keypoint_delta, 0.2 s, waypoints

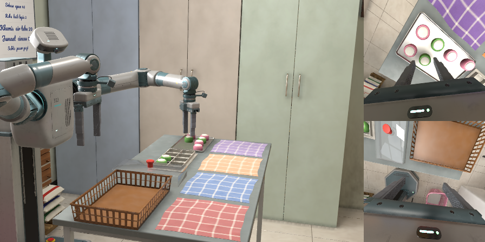R -321 367 1410, 0 100 0, -20 0 -98, 128. L 45 514 2109, 0 100 0, 50 0 -87, 62. Base. Camera 569, 0 21 98, 100 -2 0

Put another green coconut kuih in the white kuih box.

R500500500 L500515501500500499501500499
